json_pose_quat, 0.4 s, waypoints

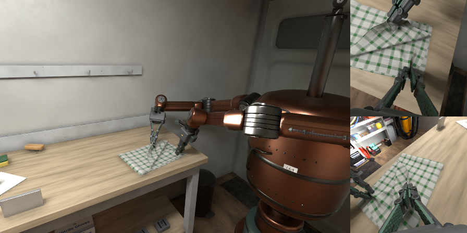R 437 -579 62, 47 53 -71, 79 -62 6, 3. L 339 -448 28, 6 -40 -92, -99 -16 1, 12. Camera 880 291 558, -53 -78 -33, -84 55 5
{"right": {"position": [0.437, -0.579, 0.062], "rotation": [0.142, -0.826, -0.414, -0.356], "gripper": 0.003}, "left": {"position": [0.339, -0.448, 0.028], "rotation": [0.135, 0.745, -0.634, 0.155], "gripper": 0.012}}

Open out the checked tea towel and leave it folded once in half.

{"right": {"position": [0.437, -0.580, 0.062], "gripper": 0.005}, "left": {"position": [0.342, -0.448, 0.030], "rotation": [0.136, 0.745, -0.634, 0.156], "gripper": 0.006}}
